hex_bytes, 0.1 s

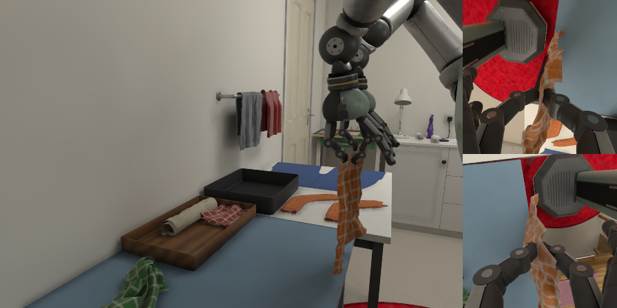R 349 143 866, 9 99 -12, 87 -14 -47, 0, tips 0 -10 145, 23 77 145, 0 3 148, -23 89 140. L 257 139 683, 19 98 7, -89 14 44, 0, tips 0 10 145, 23 -78 145, 0 -8 147, -23 -78 145. Camera 448, 0 19 98, 100 0 0

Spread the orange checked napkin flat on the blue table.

800800800800800800FFF800800800800800800800800800800800800800800800800800800FFF800800800800800800800800800800800800
